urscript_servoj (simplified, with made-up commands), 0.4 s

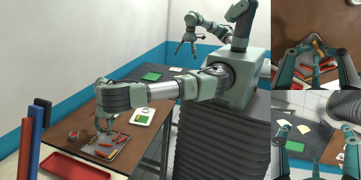R joints 106 63 -77 113 -130 146 86, 398 -337 272, 0 0 -100, 0 100 0, 142, tips 0 -82 147, 71 41 147, -71 41 147. L joints 93 64 -109 103 -119 88 -71, 457 385 23, 0 0 -100, 9 -100 0, 28, tips 0 22 146, 19 -11 146, -19 -11 146. Torso joints 315. Base. Camera -164 933 628, 57 -71 -42, -78 -63 1
right: servoj([1.8459, 1.0979, -1.3384, 1.9755, -2.2680, 2.5434, 1.5072])
right: rq_move(0)
right: set_thumb([0.000, -0.082, 0.147])
right: set_index([0.071, 0.041, 0.147])
right: set_middle([-0.071, 0.041, 0.147])
left: servoj([1.6216, 1.1097, -1.8961, 1.8003, -2.0707, 1.5356, -1.2338])
left: rq_move(204)
left: set_thumb([0.000, 0.022, 0.146])
left: set_index([0.019, -0.011, 0.146])
left: set_middle([-0.019, -0.011, 0.146])
set_torso([0.315])
set_base([0.000, 0.000, 0.0000])

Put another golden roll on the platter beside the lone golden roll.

left: servoj([1.6092, 1.1145, -1.8974, 1.7920, -2.0711, 1.5213, -1.2390])
left: rq_move(203)
left: set_index([0.020, -0.011, 0.146])
set_base([0.000, 0.000, -0.0005])
